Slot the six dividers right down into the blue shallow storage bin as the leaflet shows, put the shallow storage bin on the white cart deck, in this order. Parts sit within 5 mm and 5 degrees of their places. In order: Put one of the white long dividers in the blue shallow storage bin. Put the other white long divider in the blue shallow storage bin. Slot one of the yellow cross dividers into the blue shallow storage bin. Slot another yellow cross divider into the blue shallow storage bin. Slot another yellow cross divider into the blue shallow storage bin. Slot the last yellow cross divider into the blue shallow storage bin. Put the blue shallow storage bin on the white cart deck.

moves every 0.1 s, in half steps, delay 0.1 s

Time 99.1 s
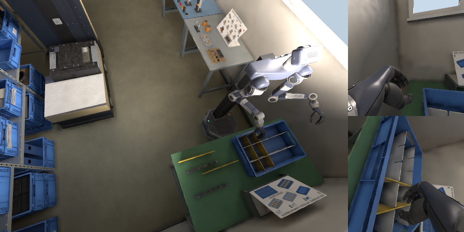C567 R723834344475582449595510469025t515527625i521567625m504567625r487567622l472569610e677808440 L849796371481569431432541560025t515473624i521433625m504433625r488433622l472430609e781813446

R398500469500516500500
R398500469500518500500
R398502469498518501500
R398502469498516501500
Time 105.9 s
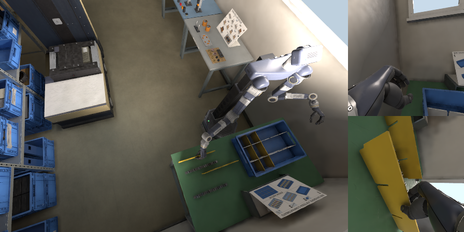C567 R586860300446582479546507411000t515540624i521556626m504554625r488550622l472551609e657800380 L848796371481569431432542560025t515473624i521433625m504433625r488433622l472430609e781813446

hold
R501474502
R501446502
R503424501
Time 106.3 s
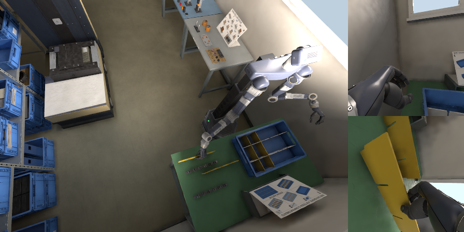C567 R586856300446582479546507411000t516540624i521556626m504554625r488550621l472551609e657800380 L848796370481570431432542560025t515473624i521433625m504433625r488433622l472430609e781813446

R503408501
R501400502
R501400504
R506400504500498500500
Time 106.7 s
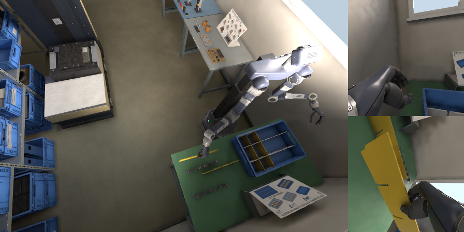C567 R586837300446581479546507411000t516540624i521556626m504554625r488550621l472551609e658800380 L849796371481569431432542560025t515473624i521433625m504433625r488433622l472430609e781813446

R517402504500496500500
R542414509500492500500
R566430515500486500500e523510499
R587458520500482500500
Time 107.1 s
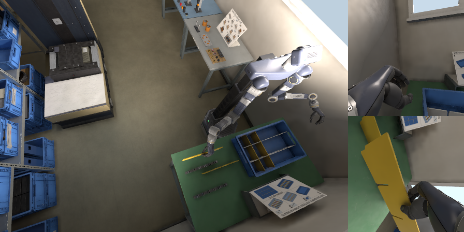C567 R593817301447581476550507414000t516540624i521556626m504554625r488550621l472551609e658799379 L848796371481570431432542560025t515473624i521433625m504433625r488433622l472430609e781813446

R600482521500480500500r500499500
R607496521500478500500
R607500521500478500500
R605502521500478500500
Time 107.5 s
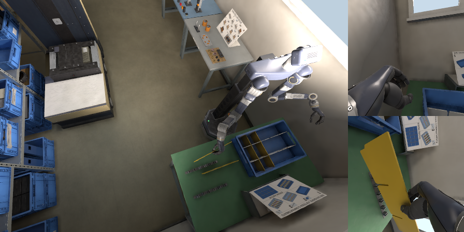C567 R615813305451581468562508422000t516540624i521556626m504554625r487551622l472551609e667805384 L849796371481569431432542560025t515473624i521433625m504433625r488433622l472430609e781813446

R606502523499478498500
R606502523499476498500
R605502521498476501500r500497499
R605502521498478501500
